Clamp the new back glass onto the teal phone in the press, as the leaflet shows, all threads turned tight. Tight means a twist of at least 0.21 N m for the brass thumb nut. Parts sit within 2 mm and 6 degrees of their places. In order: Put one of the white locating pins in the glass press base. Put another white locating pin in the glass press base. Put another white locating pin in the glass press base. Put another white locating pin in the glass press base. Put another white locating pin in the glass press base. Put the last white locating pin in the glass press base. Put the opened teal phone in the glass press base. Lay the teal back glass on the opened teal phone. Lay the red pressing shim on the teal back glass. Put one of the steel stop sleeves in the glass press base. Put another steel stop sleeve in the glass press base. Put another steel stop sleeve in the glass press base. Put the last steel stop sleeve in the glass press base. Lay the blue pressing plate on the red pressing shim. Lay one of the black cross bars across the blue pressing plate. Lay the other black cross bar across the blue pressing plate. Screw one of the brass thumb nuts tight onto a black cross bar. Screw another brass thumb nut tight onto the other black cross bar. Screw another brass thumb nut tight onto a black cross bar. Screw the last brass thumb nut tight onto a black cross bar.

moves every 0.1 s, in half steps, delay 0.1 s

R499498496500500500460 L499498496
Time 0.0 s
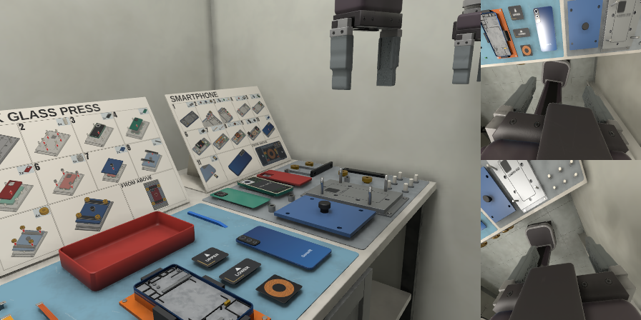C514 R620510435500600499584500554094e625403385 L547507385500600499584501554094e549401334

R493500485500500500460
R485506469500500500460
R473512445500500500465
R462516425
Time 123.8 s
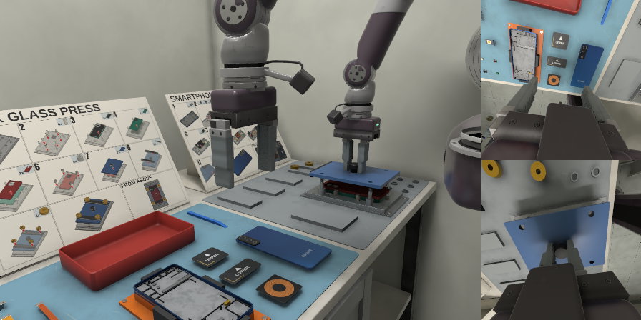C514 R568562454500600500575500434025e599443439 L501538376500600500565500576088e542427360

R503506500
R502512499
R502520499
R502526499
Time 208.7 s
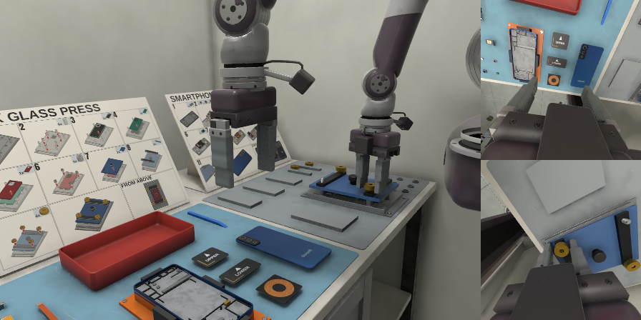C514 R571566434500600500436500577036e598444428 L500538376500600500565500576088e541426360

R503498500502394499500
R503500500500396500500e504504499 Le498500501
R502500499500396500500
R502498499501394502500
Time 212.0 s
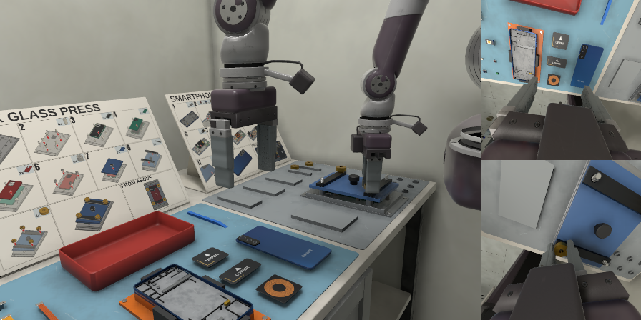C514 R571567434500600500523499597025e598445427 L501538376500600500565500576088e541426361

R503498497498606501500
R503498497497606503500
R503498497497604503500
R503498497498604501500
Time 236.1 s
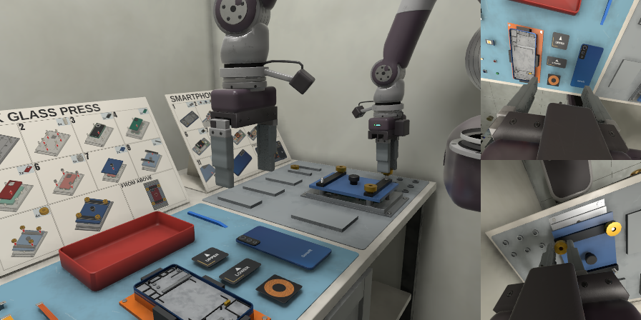C514 R588562454505600495424500435025e610441439 L501538376500600500565500576088e541426360

R502506499
R502506499
R503506500
R502504499
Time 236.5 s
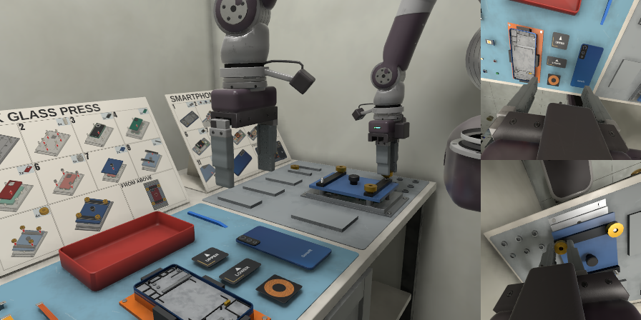C514 R588563454505600495424501435025e609442440 L501538376500600500565500576088e541426360

hold
hold
R503502497498500501511
hold
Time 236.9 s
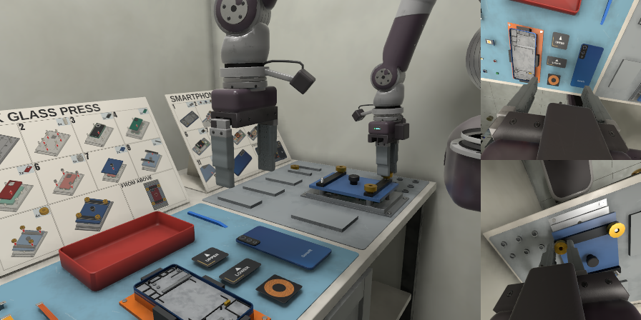C514 R588564454505600495424500435025e609443440 L501538376500600500565500576088e541426361

R502500499
hold
R502498499501500502500
R502502499505500503500
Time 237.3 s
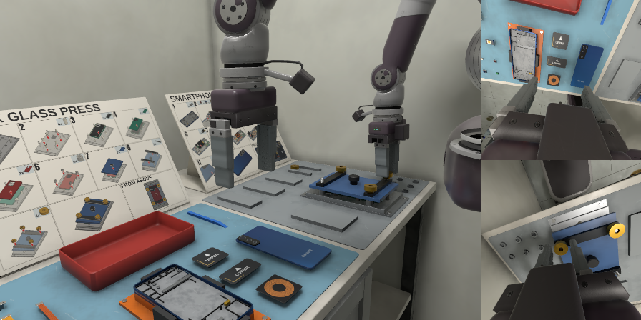C514 R588564454505600494424500435036e609443441 L500538376500600500565500576088e541426360

R500506500507500505500
R502506499507500505500
R502506499505500506500
R502502499504500505500
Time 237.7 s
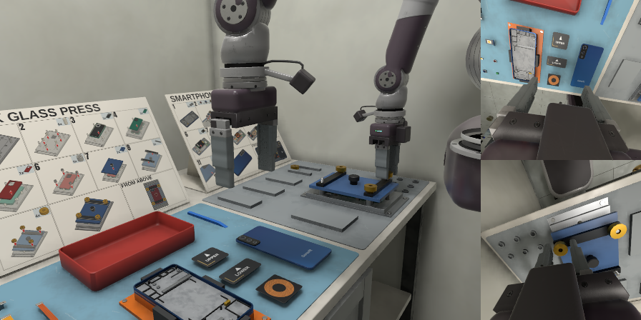C514 R588565454502600498424500435036e609443440 L501538376500600500565500576088e541426360

hold
hold
hold
R503500500500498500480
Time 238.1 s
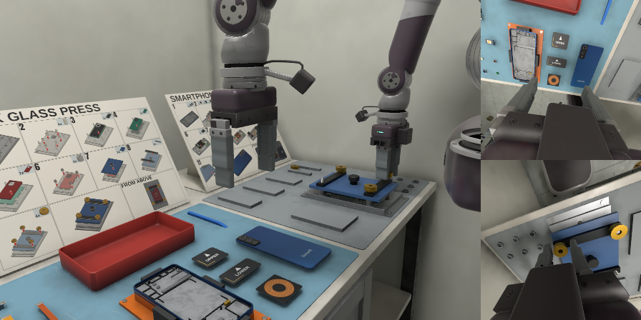C514 R588566454500600500424500435036e609443439 L501538376500600500565500576088e541426360

hold
hold
hold
R502498499500526500500
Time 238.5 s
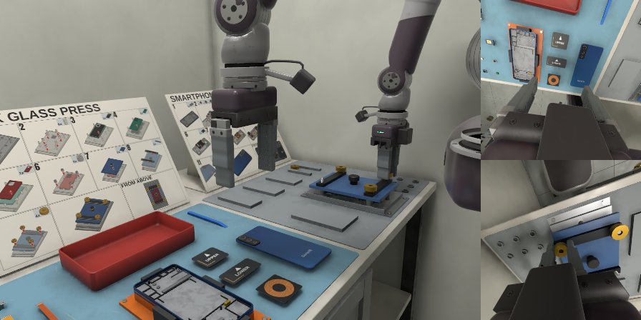C514 R588566454500600500425500434025e609443439 L501538376500600500565500576088e541426361

R502498499500570500500
R502500499500600500500
R502500499498610501500
R502500499498612501500
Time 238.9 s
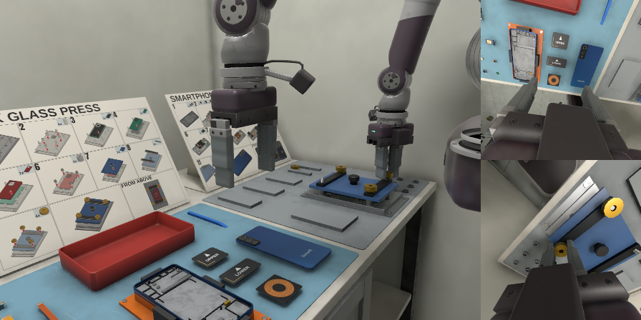C514 R588566454500600500402500483025e609443439 L501538376500600500565500576088e541426360

R502500499498610501500e505502496 Le498500501
R502498499498610501500
R502500499498612501500
R502500499498612501500
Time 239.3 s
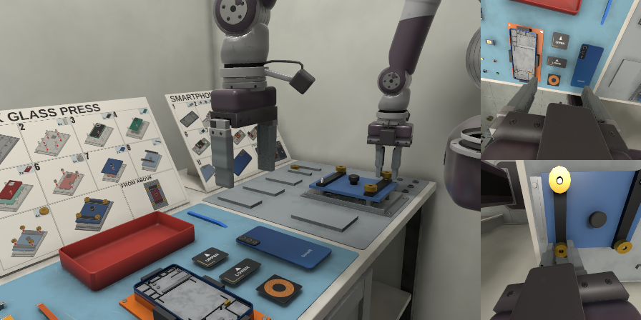C514 R588566454500600500421500561025e609443439 L501538376500600500565500576088e541426361

R502500499498612501500
R502500499498610501500
R502500499498610501500
R502500499500612503500
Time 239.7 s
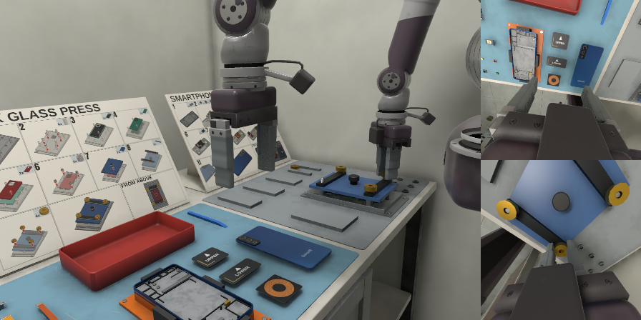C514 R588566454501600500491500600025e609443439 L501538376500600500565500576088e541426361

R502500499500612503500
R502500499498610504500
R502500499497610503500
R502500499498612501500
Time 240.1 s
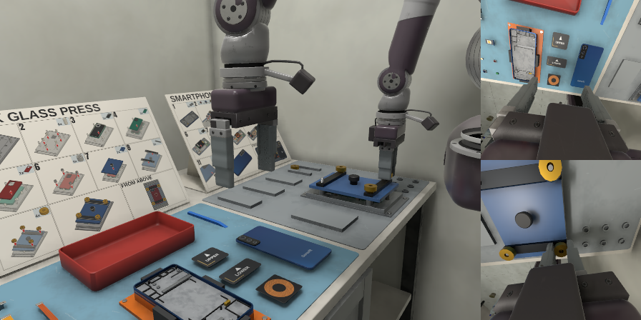C514 R588566454500600500568500574025e609443440 L501538376500600500565500576088e541426361

R500498497498612501500
R500498497498612501500e505502496 Le498500501
R500498497498610501500
R500500497500610503500
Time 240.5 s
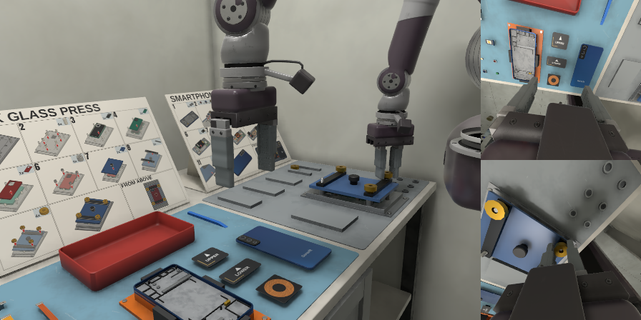C514 R588566454501600500600499499025e608443440 L501538376500600500565500576088e541426361

R500498497498612504500
R500500497498612504500
R500500497500612503500
R500500497498610501500
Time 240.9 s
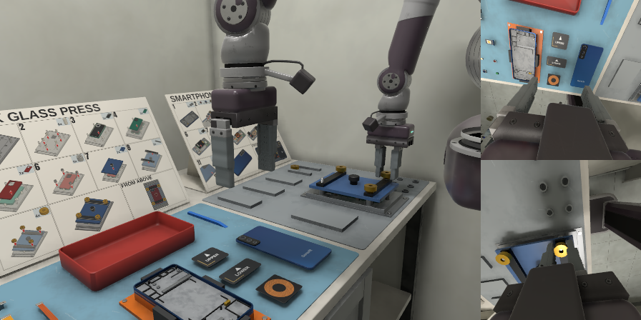C514 R588566454500600500567500426025e608443440 L501538376500600500565500576088e541426361

R500500497498610501500
R500500497500612503500
R500500497500612503500e505502496 Le498500501
R500500497498586501500
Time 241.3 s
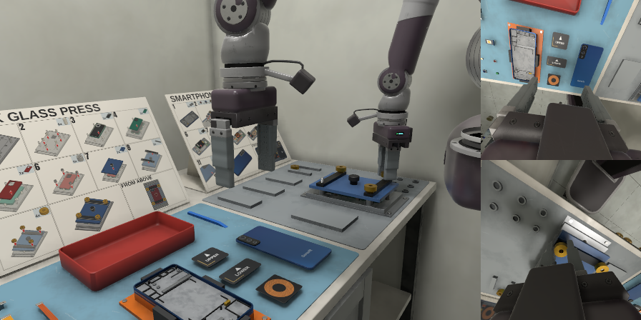C514 R588566454500600500490500400025e608443440 L501538376500600500565500576088e541426361

R500498497498542501500
hold
hold
hold
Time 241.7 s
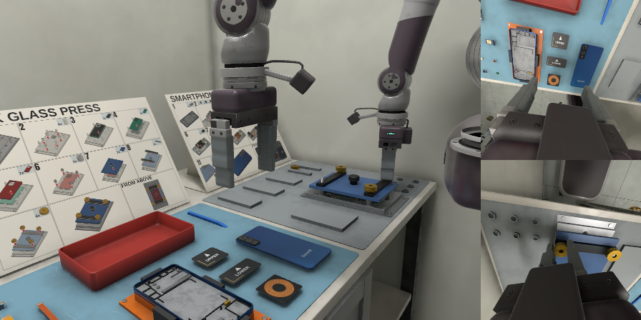C514 R588566454500600500462500407025e608443440 L501538376500600500565500576088e541426361

R500498497500500500511
hold
hold
hold
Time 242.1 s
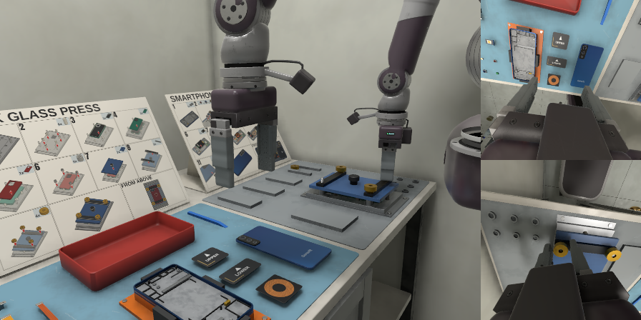C514 R588566454500600500462500407036e608443440 L501538376500600500565500576088e541426361

R503500500498476501500
R503500500500434500500
R503498500501406502500
R502498499501396502500
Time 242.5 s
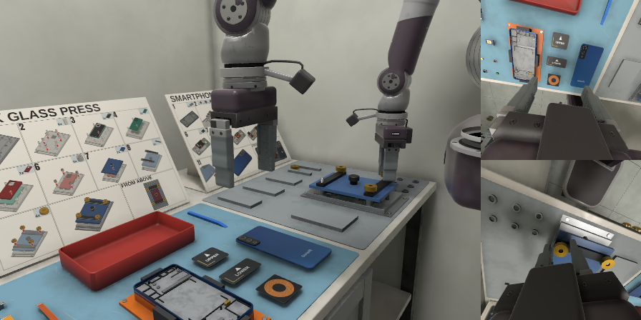C514 R588566454500600500493500400036e608443440 L501538376500600500565500576088e541426361

R502498499500396500500
R502500499502394499500
R502500499502394499500
R502498499500394500500
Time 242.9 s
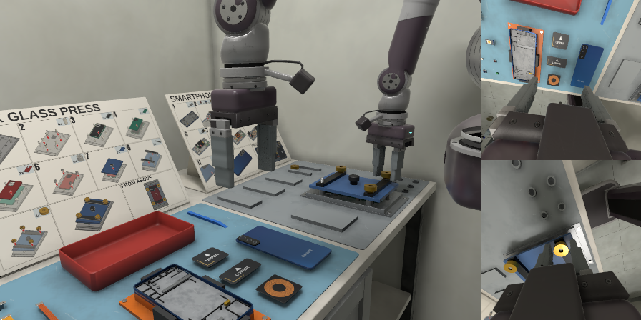C514 R588566454500600500566500425036e608443440 L501538376500600500565500576088e541426361

R503498500500396500500
R503498500500396500500
R503500497502394499500
R502500499503394500500
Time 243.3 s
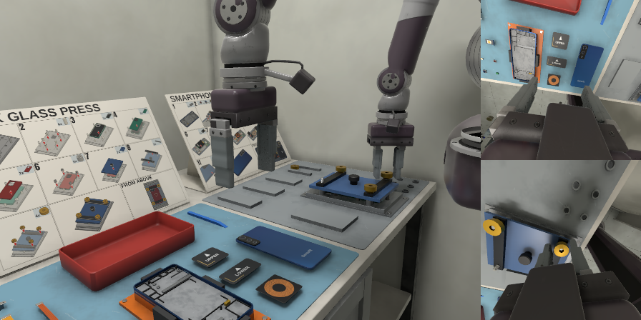C514 R588566454500600500600500493036e608443440 L501538376500600500565500576088e541426361

R502498499500396500500e506500498
R503498500500396500500
R503498500502396499500
R504498499502394499500
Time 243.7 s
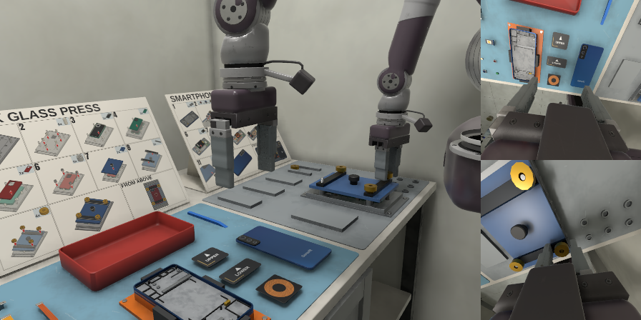C514 R588566454500600500576500565036e609444440 L501538376500600500565500576088e541426360

R502500499500394500500
R502500499500396500500
R502498499503396500500
R503498497503394500500
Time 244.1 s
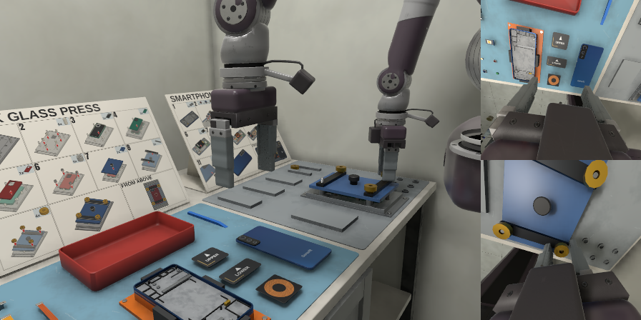C514 R588566454500600500507500600036e609443440 L501538376500600500565500576088e541426360

R503498500502394499500
R501498502500396500500
R502500499500396500500
R502500499503396500500
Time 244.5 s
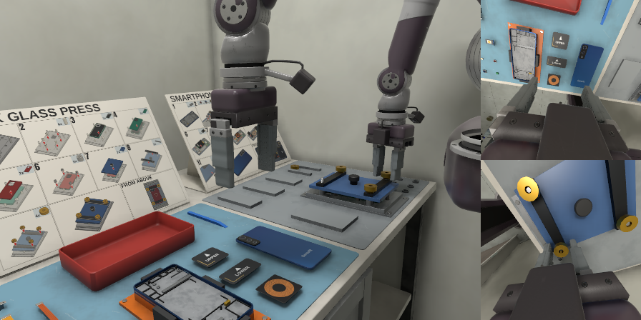C514 R588566454500600499435500576036e609443440 L501538376500600500565500576088e541426360

R503498500503396500500
R503498500502394499500e506502495 Le498500501
R502498499500394500500
R502498499500396500500
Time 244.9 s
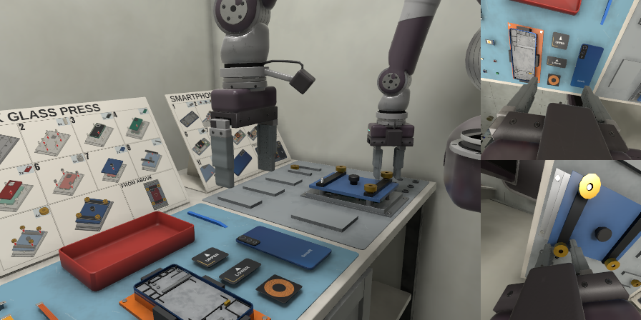C514 R588566454500600500400500507036e609444439 L501538376500600500565500576088e541426360

R503500500501418502500
R502500499501460502500
hold
R502498499500500500500
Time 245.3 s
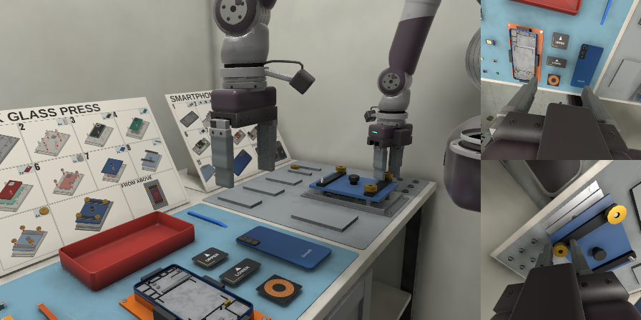C514 R588566454500600500408499461036e609444439 L501538376500600500565500576088e541426361

R503498500
hold
R502498499500500500480
R502498499
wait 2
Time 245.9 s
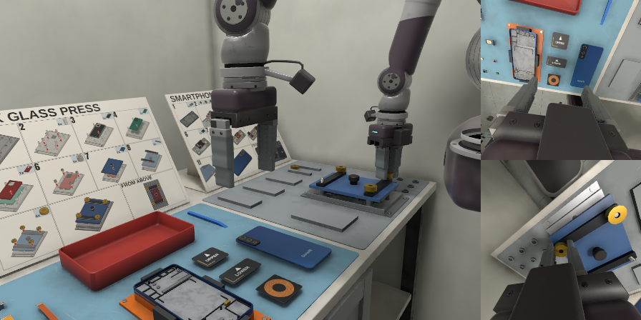C514 R588566454500600500408500461025e609444439 L501538376500600500565500576088e541426361

R502498499500524500500
R502498499500566500500
R502498499500596500500
R502498499498604501500
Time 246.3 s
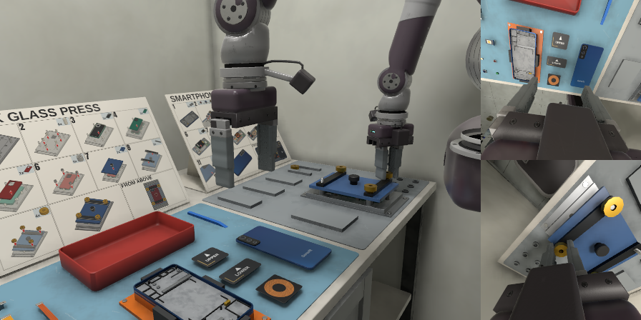C514 R588566454500600500402500482025e609444439 L501538376500600500565500576088e541426360

R502498499498604501500
R502498499498604501500
R502498499498606501500
R502498499498606501500
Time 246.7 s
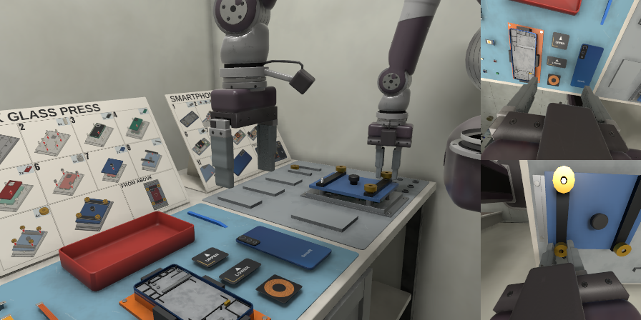C514 R588566454500600500417500556025e609443440 L500538376500600500565500576088e541426360

R502498499498606501500
R502498499498604501500
R502498499498604501500e506502498 Le498500501
R502498499498606501500
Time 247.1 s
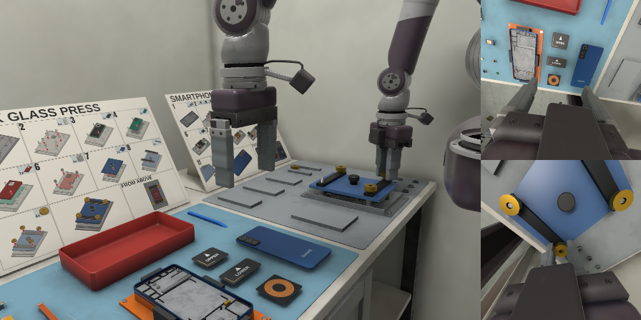C514 R588566454500600500482500598025e608443440 L501538376500600500565500576088e541426360

R502498499498606501500
R502498499498604501500
R502498499500606503500
R500498497500606503500
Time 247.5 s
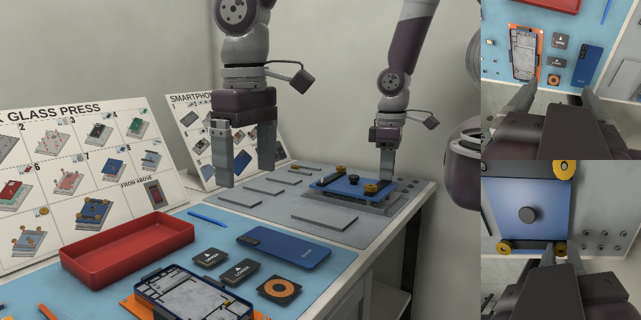C514 R588566454501600500556499583025e608444440 L501538376500600500565500576088e541426361

R500498497498604504500
R500498497497604503500
R500498497498606501500
R500498497498606501500
